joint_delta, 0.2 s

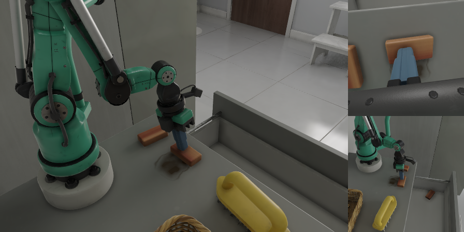R joints -28 13 163 -7 82 158, 216 88 32, 19 -4 -98, 76 -63 17, 0. Camera 240 -400 473, -7 80 -60, 100 6 -3

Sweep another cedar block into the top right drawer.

R493541502514458512500
